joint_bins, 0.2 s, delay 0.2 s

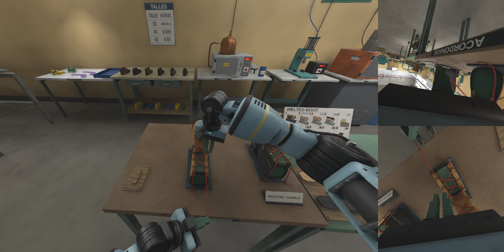R joints 97 15 -75 81 -101 101 -97, 519 -48 222, 0 0 -100, 33 95 0, 9. L joints 7 15 -39 123 -153 47 -24, 317 -44 53, 44 -77 -47, 87 49 1, 0. Torso joints 479. Base. Camera 149 7 615, 80 6 -60, 7 -100 0

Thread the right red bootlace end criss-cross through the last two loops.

128 128 128 128 128 128 128 92 128 128 128 128 128 128 128 93 128 128 128 128
